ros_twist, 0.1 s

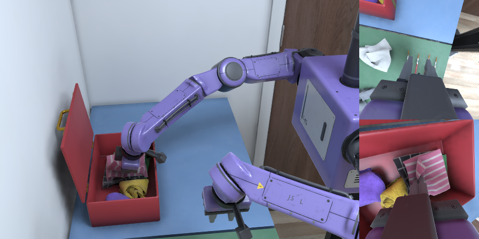R 676 -79 63, 24 -40 -88, -8 -92 39, 4. L 431 246 190, 1 -38 -93, -100 -3 0, 34. Base. Camera 560 856 890, -5 -82 -57, -100 7 -2

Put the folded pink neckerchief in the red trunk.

right_twist: {linear: {x: 0.007, y: 0.011, z: -0.016}, angular: {x: 0.38, y: 0.12, z: 0.10}}
right_gripper: {position: 0.002}
left_twist: {linear: {x: 0.000, y: 0.000, z: 0.000}, angular: {x: 0.00, y: 0.00, z: 0.00}}
left_gripper: {position: 0.034}
cmd_vel: {linear: {x: 0.000, y: 0.000}, angular: {z: 0.00}}
